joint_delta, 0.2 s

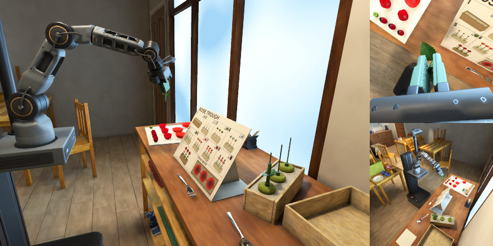R joints 9 26 79 27 57 119, 631 -19 368, 38 33 -86, 65 -76 0, 9. Torso joints 577. Base. Camera 397 -1031 500, 30 91 -28, 95 -31 0

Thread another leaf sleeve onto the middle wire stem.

R501500499501501499491 B500500466
